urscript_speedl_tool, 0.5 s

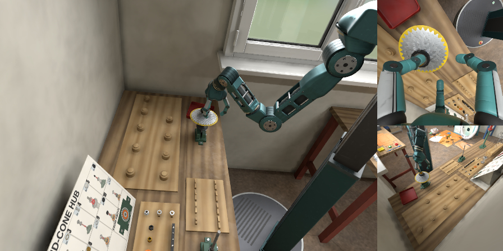R 191 704 918, 2 100 1, 34 0 -94, 73, tips 0 -43 152, 39 23 152, -40 23 152. Base. Camera 914, 7 66 75, 99 -11 0

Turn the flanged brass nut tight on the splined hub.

speedl(in_tool([-0.003, -0.016, 0.001, 0.00, 0.00, 0.00]), a=5)
rq_move(134)
set_thumb([0.000, -0.004, -0.001])
set_index([0.000, 0.000, 0.000])
set_middle([0.000, 0.000, 0.000])
set_base([0.000, 0.000, 0.002])
